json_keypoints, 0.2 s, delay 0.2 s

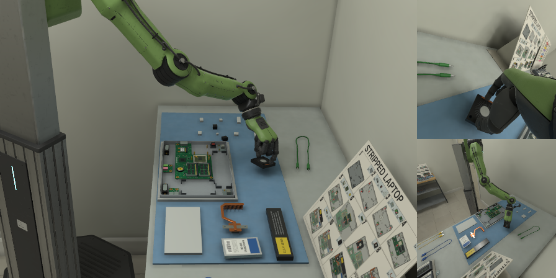R 329 -627 57, -5 -3 -100, -33 -94 5, 24, tips 15 20 124, 16 75 125, 6 43 65, -10 41 57. Base. Camera -1071 -1230 978, 75 44 -49, 52 -85 4
{"arm": {"points": [334.8, -623.2, 176.5, 335.9, -606.1, 55.7, 321.5, -648.0, 57.8], "thumb": [15.1, 19.6, 124.1], "index": [15.9, 74.6, 125.0], "middle": [6.3, 43.4, 65.4], "ring": [-9.9, 41.3, 57.3]}, "base": [0.0, 0.0, 0.000]}

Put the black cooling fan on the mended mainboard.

{"arm": {"points": [335.4, -623.3, 180.3, 333.5, -613.3, 59.8, 323.8, -641.2, 61.3], "thumb": [15.9, 30.8, 122.1], "index": [16.6, 64.9, 123.3], "middle": [6.3, 44.4, 63.4], "ring": [-9.9, 41.4, 56.8]}, "base": [0.1, 0.0, 0.000]}
